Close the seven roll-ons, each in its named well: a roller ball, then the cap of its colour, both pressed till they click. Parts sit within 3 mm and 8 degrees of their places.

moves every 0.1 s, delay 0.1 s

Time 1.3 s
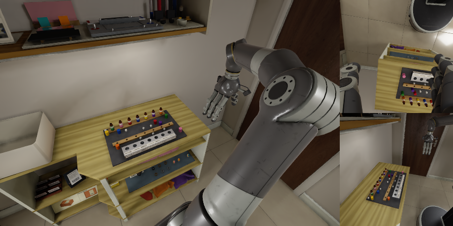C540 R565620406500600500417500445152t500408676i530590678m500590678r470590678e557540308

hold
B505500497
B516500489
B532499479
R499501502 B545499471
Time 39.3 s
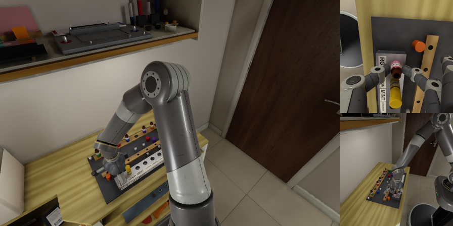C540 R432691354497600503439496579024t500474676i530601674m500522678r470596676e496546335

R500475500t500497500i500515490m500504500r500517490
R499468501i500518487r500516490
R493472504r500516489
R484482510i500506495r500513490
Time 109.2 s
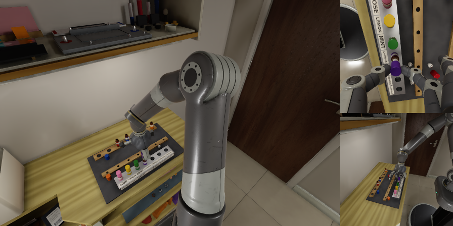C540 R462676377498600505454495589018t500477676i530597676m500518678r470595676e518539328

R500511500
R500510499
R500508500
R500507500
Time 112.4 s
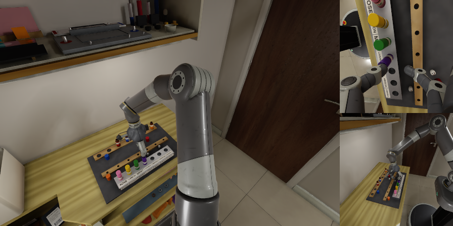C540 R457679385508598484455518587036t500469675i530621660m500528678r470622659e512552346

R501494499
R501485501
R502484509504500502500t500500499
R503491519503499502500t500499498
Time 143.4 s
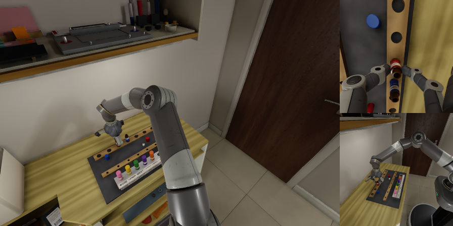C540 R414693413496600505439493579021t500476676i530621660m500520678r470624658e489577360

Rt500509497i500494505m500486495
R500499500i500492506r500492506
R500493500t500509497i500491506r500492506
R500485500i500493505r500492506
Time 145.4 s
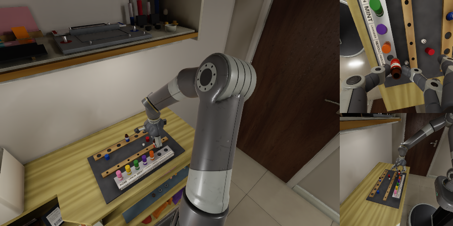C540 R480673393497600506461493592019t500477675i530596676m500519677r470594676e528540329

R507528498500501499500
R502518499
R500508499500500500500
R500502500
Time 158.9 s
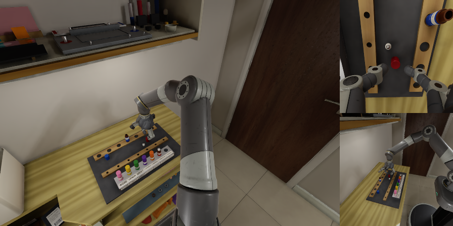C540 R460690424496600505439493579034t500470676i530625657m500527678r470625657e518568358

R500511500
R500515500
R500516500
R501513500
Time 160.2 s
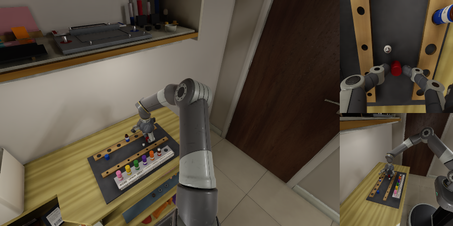C540 R460698424496600505439493579022t500475676i530625657m500521679r470625657e517572361

Rt500501500m500498500
Rt500503498i500498502m500493497r500499501
Rt500507497i500493506m500488495r500495504
Rt500510496m500485493r500492507
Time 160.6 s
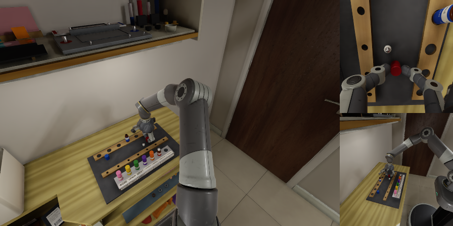C540 R460698424496600505439493579019t500476676i530622659m500519678r470623659e517572361

Ri500492506m500486495r500493506
R500497500t500510497i500492506m500486495r500492506
R500491500i500492506r500491506
R502480496i500492505r500493505e507488492
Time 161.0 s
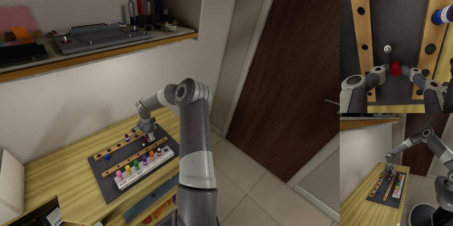C540 R460696424496600505439493579018t500477675i530612667m500518678r470612667e517571360

R507467489i500492505r500492505e512478484
R516459478i500492505r500492505e517466474
R524455464i500492505r500494503e522456463
R531460454i500493504r500496502e524455455
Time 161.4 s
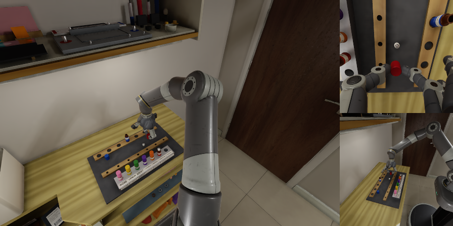C540 R467680415496600506439493579018t500477675i530603673m500518678r470603673e525557348

R534470450i500496502r500496502
R531483454i500498501r500495502
R525494462
R517503474i500498501r500496502
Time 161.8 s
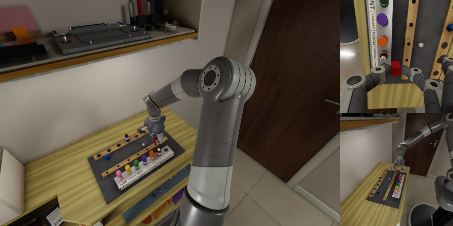C540 R480671396496600506439492579018t500477675i530599675m500518678r470598675e531542330

R509507488
R503506497
hold
hold
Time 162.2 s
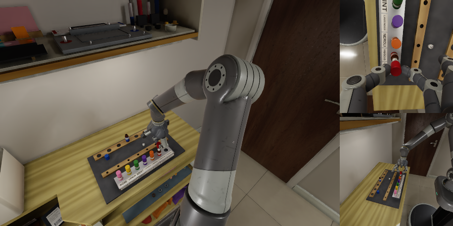C540 R482673392496600505439493579018t500477675i530597676m500518678r470596676e532541328

hold
R499505500
R499510500499500499500
R500513500
R500514501500500500500
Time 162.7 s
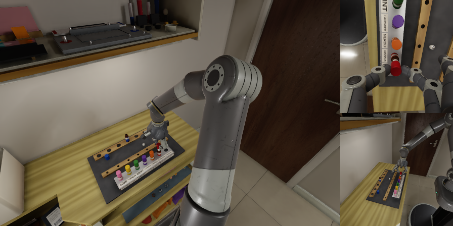C540 R482676392497600504439495579018t500477675i530597676m500518678r470596676e532543331

R500512500
R500509500
R500508500e503504506
R500507500
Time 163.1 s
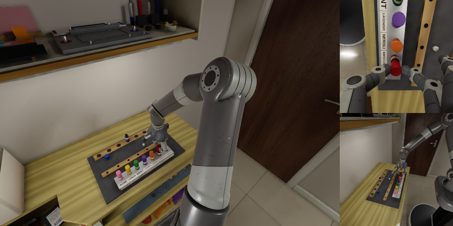C540 R482681392497600504439494579018t500477675i530597676m500518678r470596676e532545335

R500504500
hold
hold
hold
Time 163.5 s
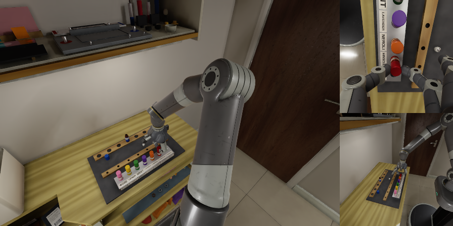C540 R482683392497600505439494579018t500477675i530597676m500518678r470596676e532546335

R500501500t500507498m500489496r500499500
Rt500502499m500496499
Rt500499500m500501500r500501500
R500498500t500498500m500502500r500501500
R500495500499500500500t500497500m500503500
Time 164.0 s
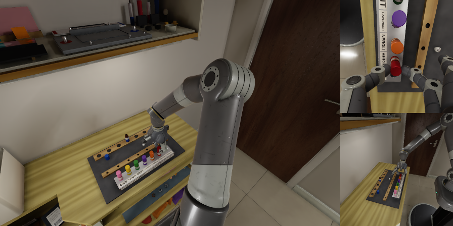C540 R482683392497600505439494579021t500476676i530597676m500520678r470596676e532546335

R500491500498500499500t500496500m500504500
R499489502496500496500t500494500i500513492m500507500r500514492
R496488506494500495500t500497500i500517490r500521487
R491492512493500494500t500498500i500516490r500520487
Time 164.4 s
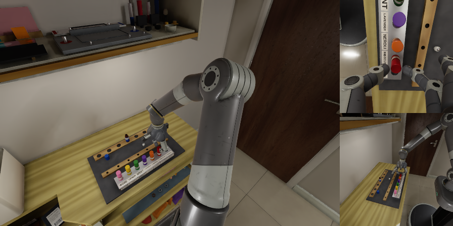C540 R481679393500600500439500579031t500471676i530604672m500526678r470603672e530546336

R488497517493500494500i500515489r500515489
R488501515494500495500i500511491r500509493
R492504510495500497500i500508493r500506495
R497506504
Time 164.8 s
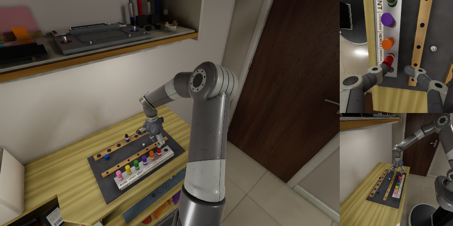C540 R477678398507599490440512579035t500470676i530621660m500528678r470622659e525553345

R499508501500500499500i500502498r500502498
R500510500
R500515500
R501517500
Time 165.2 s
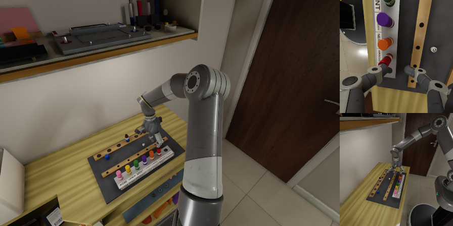C540 R476679400509599488440515579035t500470675i530624657m500528678r470624657e523555348

R501518500
R501518499t500500502
hold
Rt500501503
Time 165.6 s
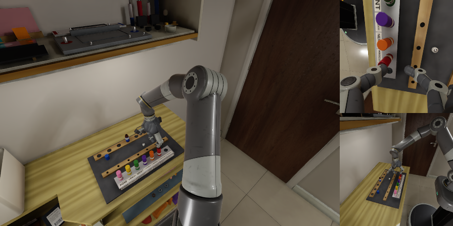C540 R476680400511599487440517578036t500469674i530624657m500528678r470624657e522555349

hold
R501516500
R501511500t500501504
R502504499e511497495
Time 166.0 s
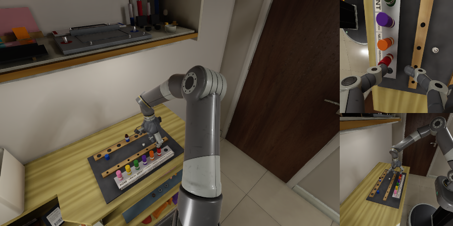C540 R476679400511598486440518578036t500469675i530624657m500528678r470624657e521555348

R502494499503500503500
R500485500t500501501
R492485503503500503500t500501499
R483492508503500502500t500500498
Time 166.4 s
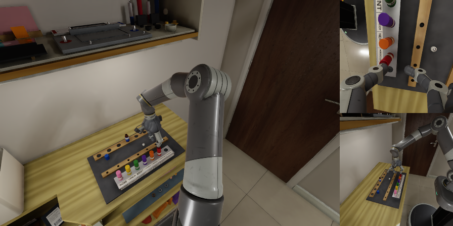C540 R476675400509599488440515578035t500470678i530624657m500528678r470624657e523552344

R468498516503500503500
R455500521504500504500
R448501524506500504500
R446504525506500504500e475520518
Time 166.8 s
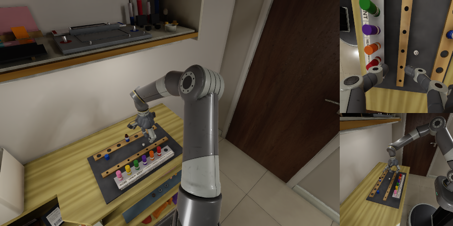C540 R460674407504600493439508579034t500470676i530624657m500528678r470625657e515557350

R445508526506500504500e474524519
R446511526506500504500
R451513522506500504500
R459513518505500504500
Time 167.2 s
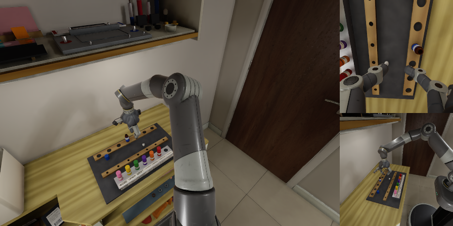C540 R437678418499600501439499579035t500470676i530624657m500528678r470625657e502568358

R474510513504499503500
R488506507
R496503502
hold
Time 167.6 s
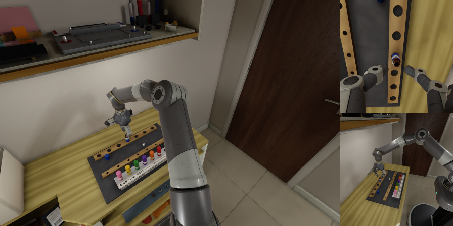C540 R427681423496600505439494579035t500470676i530624657m500528678r470625657e497573360

hold
hold
R501507500
R500516500
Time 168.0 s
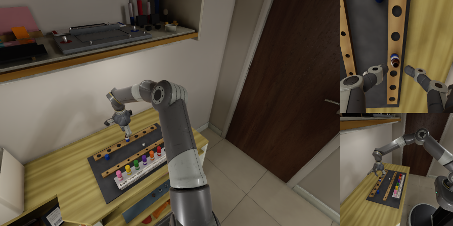C540 R427682423496600506439493579035t500470676i530624657m500528678r470625657e497573360

R500522500
R500522500
R500517500
R500511501
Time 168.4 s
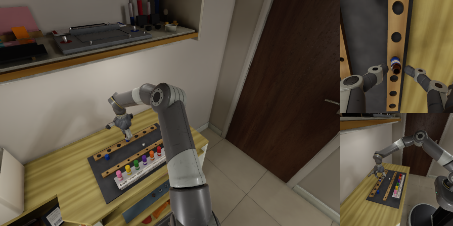C540 R427691423496600505439493579035t500470676i530624657m500528678r470625657e496577362

R501506500
hold
hold
hold
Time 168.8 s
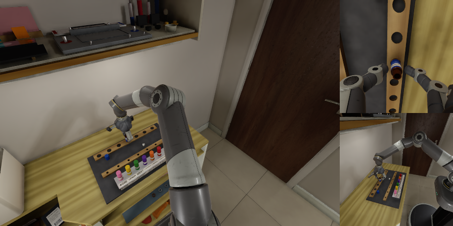C540 R427693423496600505439493579035t500470676i530624657m500528678r470625657e496578362

Rt500505500m500495500
Rt500506500m500494500
Rt500506500m500494500
Rt500506500m500494500
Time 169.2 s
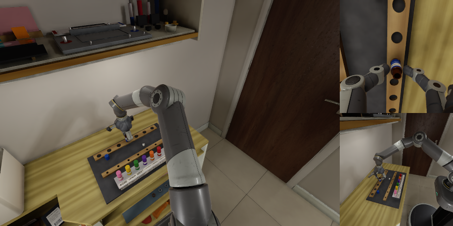C540 R427693423496600505439493579025t500475676i530624657m500523678r470625657e496578362

Rt500506500m500494500
Rt500502499m500498499
Rt500504498i500498502m500493497r500498502
Rt500508497i500495505m500487495r500493506
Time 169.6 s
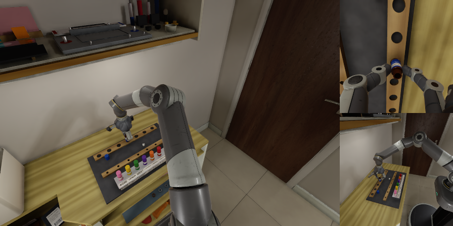C540 R427693423496600505439493579020t500477676i530624657m500521678r470624657e496578362

R500499500t500510496i500493506m500484494r500493506
R500493500i500492506r500492506
R500485500t500510496i500492506r500492506e505495498
R500473500i500492506r500492506
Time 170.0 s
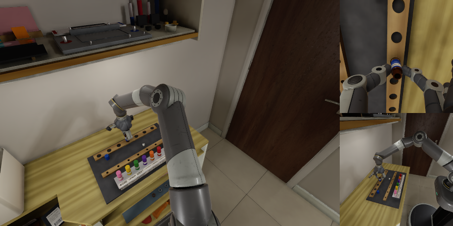C540 R427690423496600506439493579018t500478676i530615665m500520678r470615665e497577362

R502463500i500492505r500492505
R507457497i500492505r500492505
R518459493i500492505r500492505
R534468488i500492505r500492505
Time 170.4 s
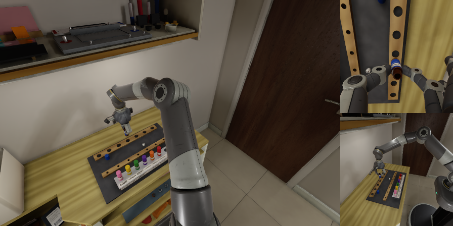C540 R431673422496600506439493579018t500478676i530605671m500520678r470605671e502566356

R547479483i500493504r500493504e538469481
R555490480
R558497480
R558500479
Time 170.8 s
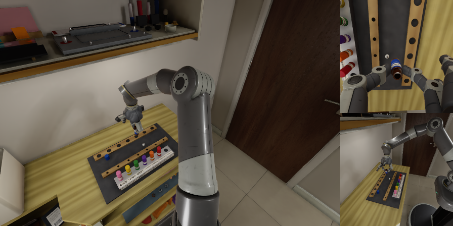C540 R453667414496600506439492579018t500478676i530599675m500520678r470599675e518554346

R558500479499501500500i500498501r500499500
R558500480e532483474
R557501480r500498500e530486474
R552507482r500497501
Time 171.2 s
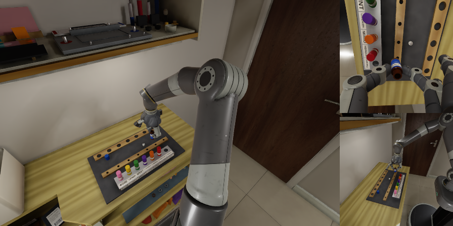C540 R479667404495600506439492579018t500478676i530597676m500520678r470597675e532545334

R543514484
R527525490499500499500
R513532496
R504528499
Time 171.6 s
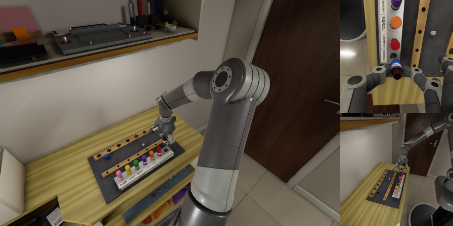C540 R492677400496600505439493579018t500479676i530597676m500520678r470595676e537545333

R501518499
R500508499
hold
hold
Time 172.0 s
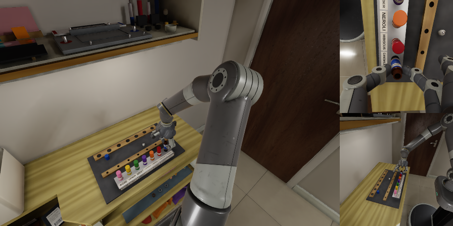C540 R492682400496600505439493579018t500479676i530597676m500520678r470595676e537547335

hold
R500504500
R500508499501500501500
R500509499
R501508500
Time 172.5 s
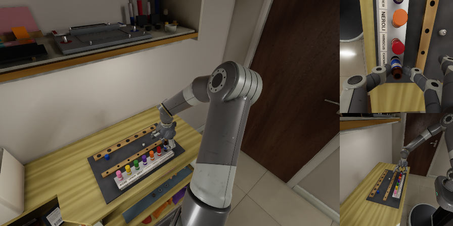C540 R492684399495600506439492579018t500479676i530597676m500520678r470595676e537548336

R500511500
R499513500e503508508
R500512500e503508508
R501509500e501505506
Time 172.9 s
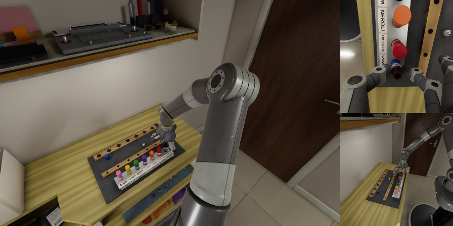C540 R492690399495600506440492579018t500479676i530597676m500520678r470595676e538551340

R500505500e499502503
Re499501500
hold
hold
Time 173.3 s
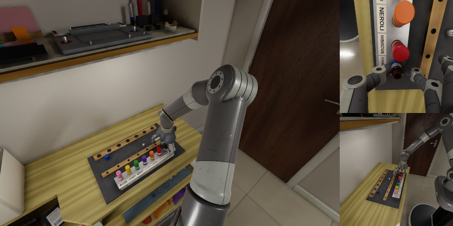C540 R492691399495600506439492579018t500479676i530597676m500520678r470595676e538552340

R500500500t500507498m500488496
R500501500t500502499m500496499
R500500500t500499500m500501500
R500497500t500498500m500502500
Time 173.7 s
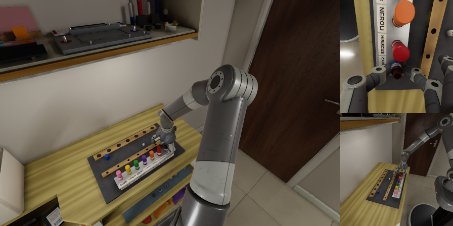C540 R492691399495600506439492579021t500477676i530597676m500521678r470595676e538552340

R500492500t500497500m500503500
R500485500t500496500m500504500
R500474500t500495500i500513492m500504500r500514492
R498464500500499500500i500517490r500520489
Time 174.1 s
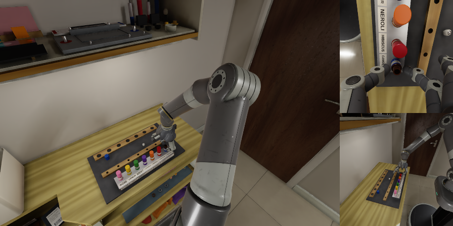C540 R492684399495600506440492579029t500473676i530600674m500525678r470597675e538548336

R492464503500494500500i500516490r500520488
R482470507499488500500i500515489r500516489
R467484514499477500500i500511491r500511492
R453499519499467499500i500508493r500507494e492523532
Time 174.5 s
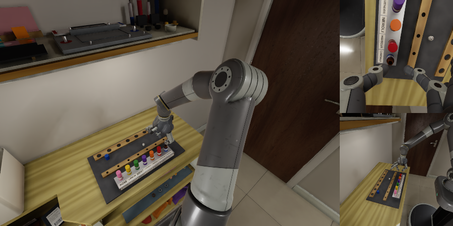C540 R484672403494600505425492566032t500471676i530620661m500526678r470621660e536546334

R445516521499462499500
R445529522500462499500i500502498r500503497
R451537518500466500500r500503497
R461539514501473500500
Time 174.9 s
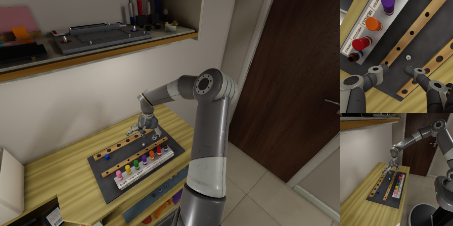C540 R461683411494600500401494516032t500471676i530624657m500526678r470621660e528563354

R477531509501484500500
R491520504501494500500
R499508501r500503497
R501502500501500501500
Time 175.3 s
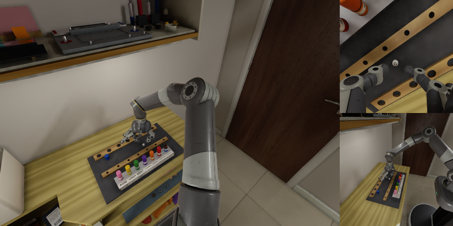C540 R455692414494600499400494501032t500471676i530624657m500526678r470620661e523571360

hold
Rr500503497
R500501500t500504500m500497500r500506495
R499505500t500503499i500499501m500495498r500506495
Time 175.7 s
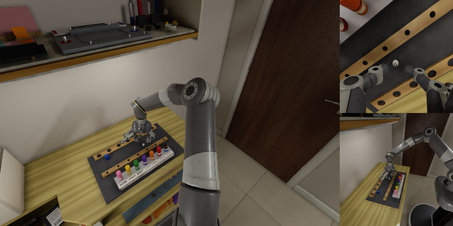C540 R455693414494600500400494501029t500473676i530624657m500525678r470620661e523571360

R499510500t500503500i500501500m500497500r500506495
R500513500t500503499i500499501m500495499r500502498e501509505
R500514500t500499500i500501500m500501500r500501499
R500511500t500500501m500501500r500502498
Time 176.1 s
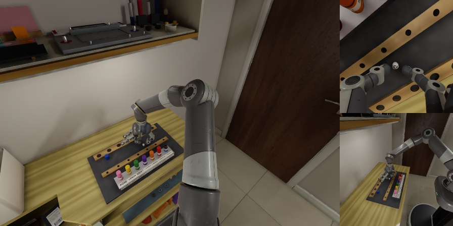C540 R455697414494600500400494501023t500475675i530625657m500521677r470622659e523575362

R500507499t500500501
hold
hold
R500500501
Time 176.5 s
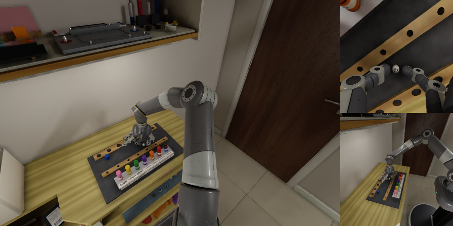C540 R455699414494600500400494501025t500475676i530624658m500523678r470622659e523575362

hold
R500500500t500505500i500501499m500497501r500502498
Rt500506500m500496501
Rt500506499m500495500
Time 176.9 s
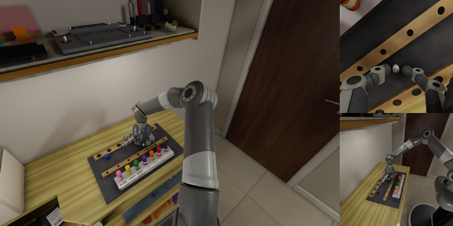C540 R455699414494600500400494501020t500478676i530623658m500521678r470622660e523576362

Rt500506500m500494500
Rt500506500m500494500r500503497
Rt500505500m500494500
Rt500502499i500501499m500495498
